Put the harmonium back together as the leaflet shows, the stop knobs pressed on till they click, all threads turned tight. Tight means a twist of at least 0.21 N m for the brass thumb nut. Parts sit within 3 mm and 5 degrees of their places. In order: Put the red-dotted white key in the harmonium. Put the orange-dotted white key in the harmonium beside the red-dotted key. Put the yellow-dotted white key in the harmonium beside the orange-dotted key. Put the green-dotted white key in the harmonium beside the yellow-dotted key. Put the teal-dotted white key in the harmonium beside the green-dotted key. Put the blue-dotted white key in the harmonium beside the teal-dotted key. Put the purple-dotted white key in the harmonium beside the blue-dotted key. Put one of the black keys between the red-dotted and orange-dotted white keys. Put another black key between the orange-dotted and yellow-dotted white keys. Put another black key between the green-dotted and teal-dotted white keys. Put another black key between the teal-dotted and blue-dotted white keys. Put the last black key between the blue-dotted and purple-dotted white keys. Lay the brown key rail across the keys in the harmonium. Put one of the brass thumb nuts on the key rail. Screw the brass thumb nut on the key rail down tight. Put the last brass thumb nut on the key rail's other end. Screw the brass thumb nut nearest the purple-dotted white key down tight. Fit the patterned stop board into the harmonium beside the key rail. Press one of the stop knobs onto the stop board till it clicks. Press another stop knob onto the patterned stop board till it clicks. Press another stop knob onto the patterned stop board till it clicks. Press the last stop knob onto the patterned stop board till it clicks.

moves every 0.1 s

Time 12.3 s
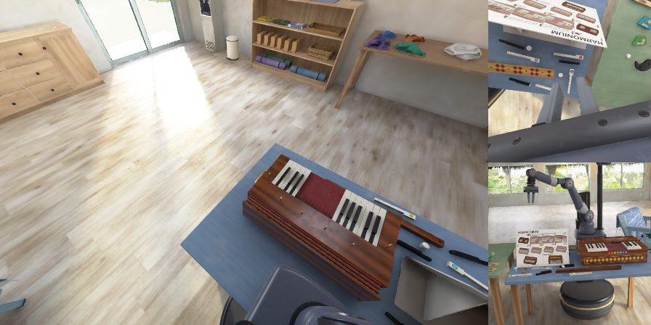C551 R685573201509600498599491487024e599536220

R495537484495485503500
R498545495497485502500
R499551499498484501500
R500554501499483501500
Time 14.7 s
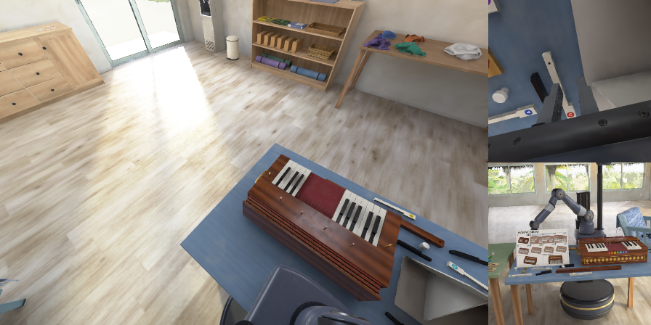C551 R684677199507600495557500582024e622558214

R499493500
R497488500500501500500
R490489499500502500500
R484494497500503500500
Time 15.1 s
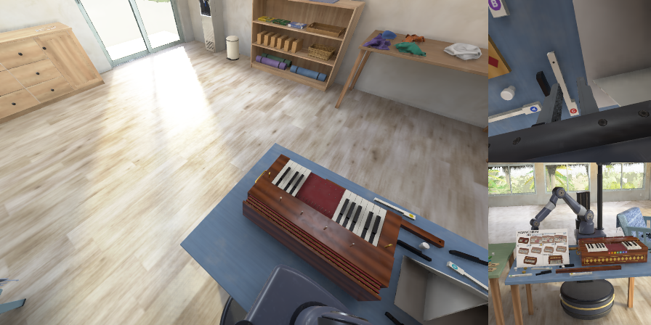C551 R681673198507600495558500581024e619555214

R485500497
R490503498500502499500
R494503499
hold
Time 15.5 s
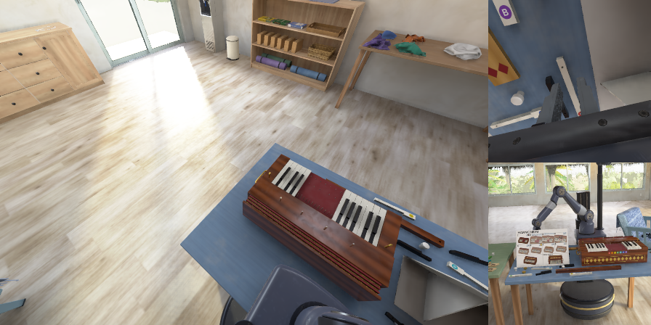C551 R677674197508600495560499580024e617553214

hold
R500499500
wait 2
R501507497
R502514493500500501500
R503521491
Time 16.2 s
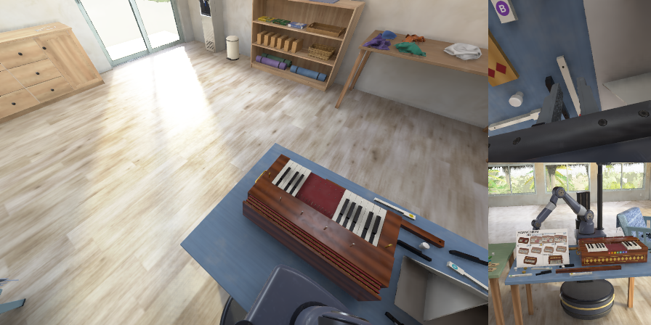C551 R678677196507600495560500580024e619555212

R504524491500499501500
R503522493
R502518496
R501514498
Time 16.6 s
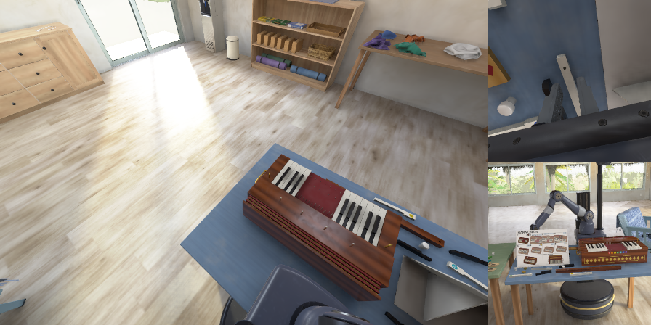C551 R680686193506600495560500580024e624562210

R500511499
R500505500
R499501500
hold
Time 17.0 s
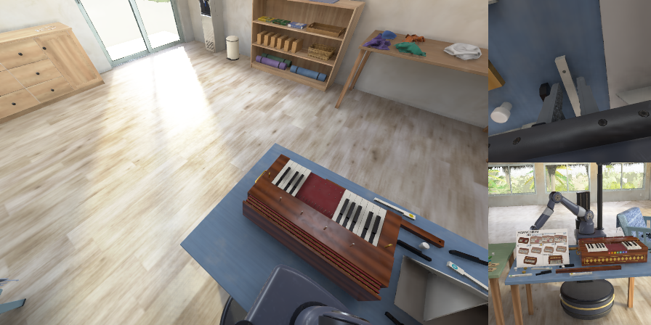C551 R680689193506600495560500580024e625564209

hold
R500499501500500500476
hold
hold
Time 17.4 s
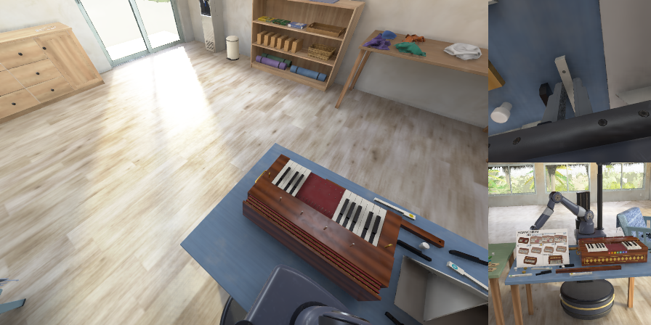C551 R680689193506600495560500580013e625564209

R499500500
R499498500
R498490500
R498480501
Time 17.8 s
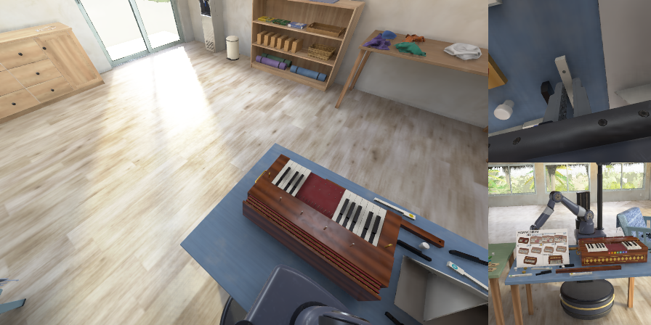C551 R679687193506600495560500580012e624563210

R498472501500499500500
R498467501500497500500
R499461501500495500500
R499455501500493500500
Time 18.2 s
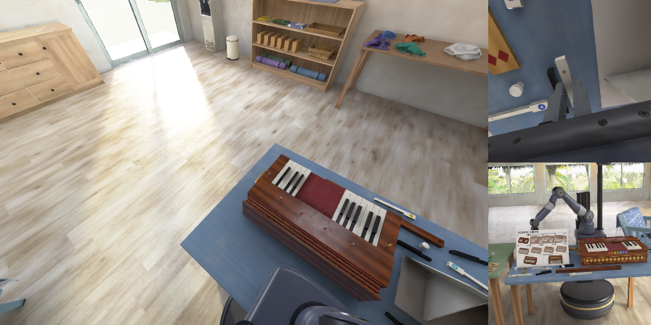C551 R679671193507600495555500584012e618555211

R498447500499491501500
R498441500499490501500
R499435500499490501500
R499436500499490501500
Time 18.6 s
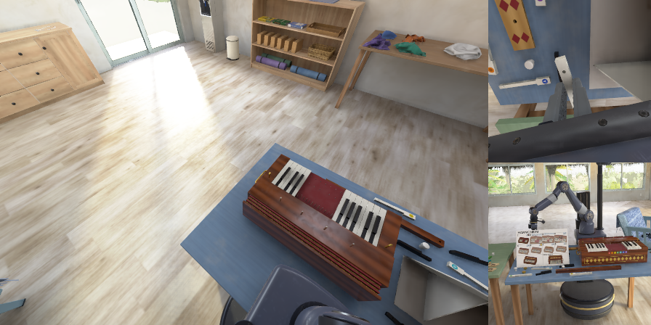C551 R679646193506600495542502591012e607543214

R499435501499489501500
R499436501500489500500
R497444503500490500500
R494453506500491501500
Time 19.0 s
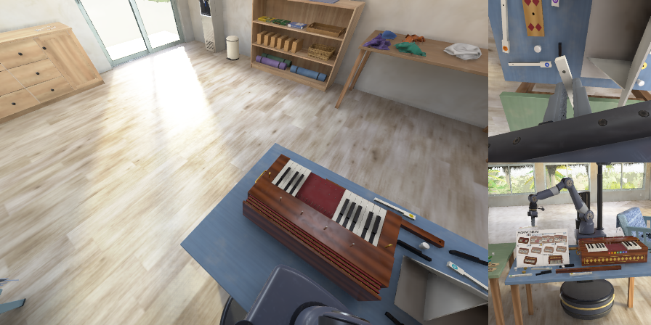C551 R678620194507600495527503596012e597536217

R487465518500491501500
R480479529500490501500
R473490540500490501500
R468497546500490500500
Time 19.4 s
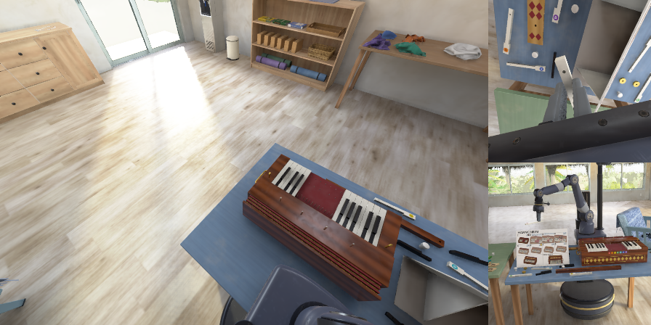C551 R669612207506600496513503599012e587530223

R464500551501489500500
R463500553501489501500
R462500554501489501500
R463500554501489501500
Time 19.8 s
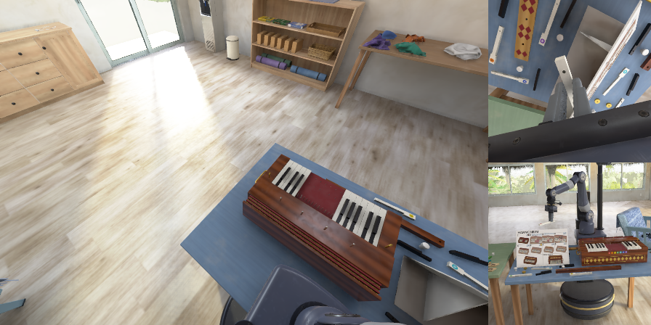C551 R653612230507600497496503600012e572524229

R462499554502489501500
R463500554502489501500
R463500554502489500500
R463500554501489500500
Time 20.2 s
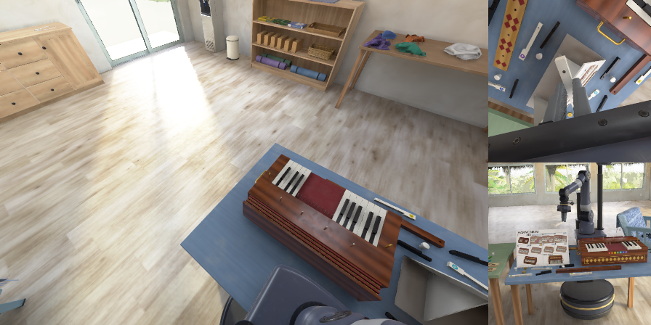C551 R637612253507600500480502598012e559522231

R463500553501489501500
R463500554502489501500
R464499553502489500500
R463500554502489500500
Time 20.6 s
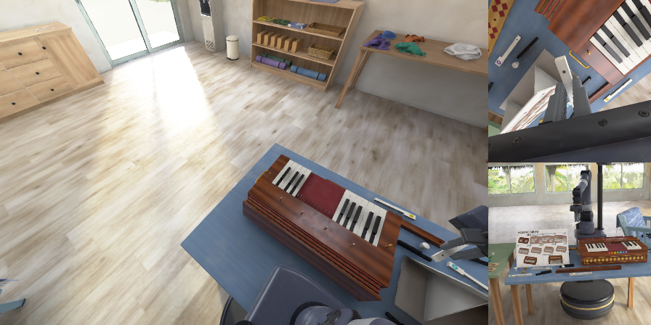C551 R621612276507600502464501593012e552522230

R463500555501489501500
R464500554501489501500
R464499554502489500500
R464499553502489500500
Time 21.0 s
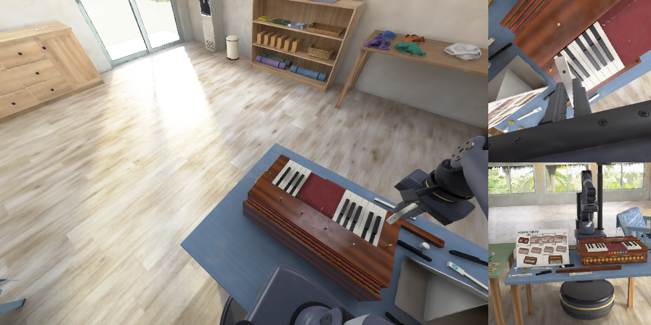C551 R605612299507600504449500586012e554522233

R466500550502490500500
R469502547501491501500
R475511539501490501500
R481523531501490500500
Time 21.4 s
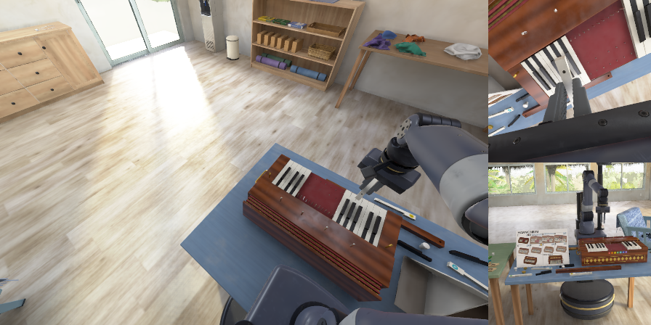C551 R592615317506600505436500577012e557523241

R489536519501491500500
R496546508501491500500
R500552502500491500500
R501550500500491499500
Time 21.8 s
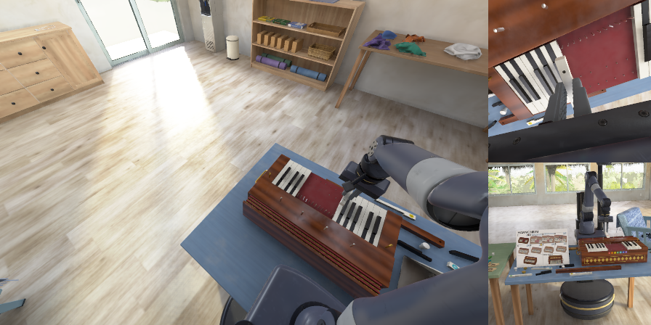C551 R590635320505600506426500568012e561525252

R501543500500493499500
R501534500500495499500
R501526500500497500500
R501521500
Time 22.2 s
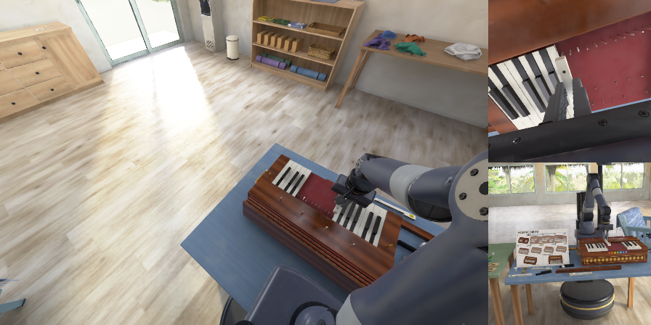C551 R590650321505600506422501562012e565529262

R501511500
hold
hold
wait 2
R501500498
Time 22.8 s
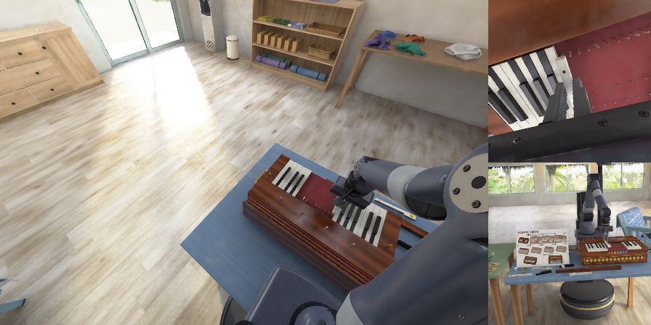C551 R590651321505600506422500563012e566530264

hold
R501499499
hold
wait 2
R500501499
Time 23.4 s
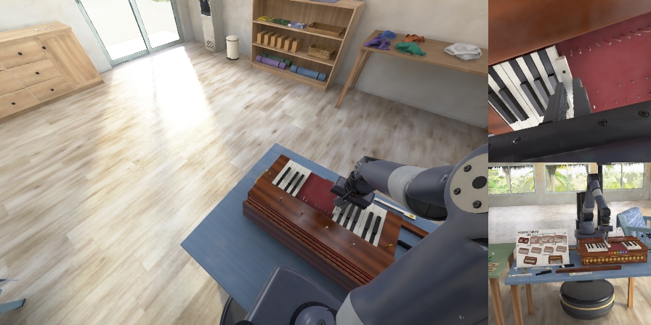C551 R591651321505600506422500563012e566530264

R500503499500499500500
R499505499
R499505499
R500505499
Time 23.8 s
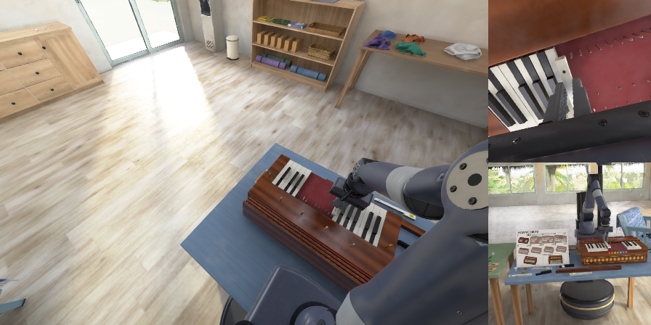C551 R590653320505600506422501562012e566531265

R500499499
R500499499
hold
hold
